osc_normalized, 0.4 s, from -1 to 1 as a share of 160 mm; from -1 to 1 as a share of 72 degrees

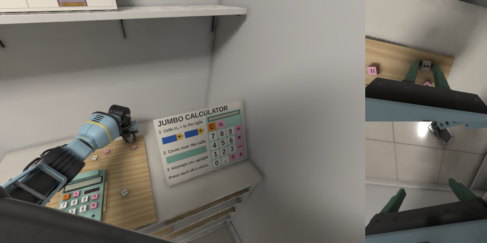R 40 -338 445, 1 0 -100, 62 79 0, 110. L 592 416 828, 13 6 -99, 50 -87 1, 36. Base. Head 12 41. Camera 114 18 1438, 74 16 -66, 21 -98 0

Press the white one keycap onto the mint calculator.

[0.000, 0.000, 0.000, 0.000, 0.000, 0.000, -1.00, 0.000, 0.000, -0.016, 0.000, 0.000, 0.000, 1.00, 0.000, 0.000, 0.000, 0.000, 0.000]
